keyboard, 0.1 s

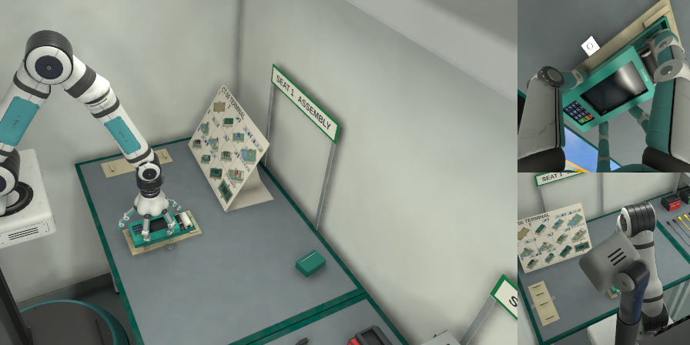R -258 1131 1057, 0 100 0, 47 0 -89, 88, tips 0 -53 146, 101 -33 138, 31 42 147, -30 42 146, -102 -33 138. Base. Camera 1182, 5 64 77, 100 -7 0

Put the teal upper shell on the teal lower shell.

> x3 thumb 0 -3 0 middle 1 1 0 ring -1 2 0
